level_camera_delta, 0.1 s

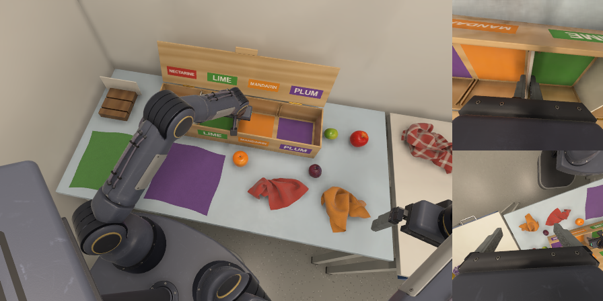R 343 532 69, 0 100 0, -90 0 44, 110. L 44 935 594, 6 94 32, -98 0 19, 8. Base. Camera 1003, 0 90 43, 100 0 0

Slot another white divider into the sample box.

R500500500500500500500 L500500500500500500524 B500500500
